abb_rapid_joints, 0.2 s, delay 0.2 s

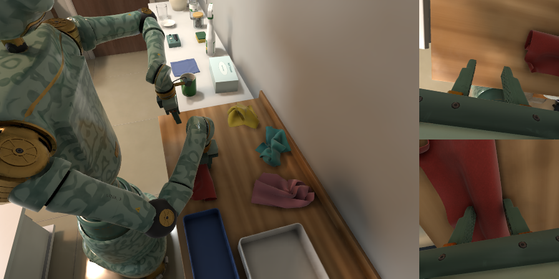R joints 52 16 -65 92 90 -122 13, 434 -53 17, 0 1 -100, 100 4 0, 45. L joints 87 41 -101 129 93 -99 122, 373 142 103, 19 1 -98, 0 -100 -1, 41. Torso joints 357. Base. Camera 371 -551 767, 12 63 -77, 98 -20 -1
T_ROB_R: MoveAbsJ [51.8,16.0,-65.3,92.4,90.1,-122.0,13.2], vmax, fine, tool0;
T_ROB_R: g_MoveTo 45.2;
T_ROB_L: MoveAbsJ [86.6,40.7,-101.2,129.4,92.5,-98.8,122.2], vmax, fine, tool0;
T_ROB_L: g_MoveTo 41.2;
Set_torso [357.2];
Set_base [0.0,0.0,0.0];

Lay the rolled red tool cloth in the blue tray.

T_ROB_R: MoveAbsJ [51.8,16.0,-65.3,92.1,90.0,-121.9,13.0], vmax, fine, tool0;
T_ROB_R: g_MoveTo 40.6;
Set_base [0.2,-0.2,0.0];
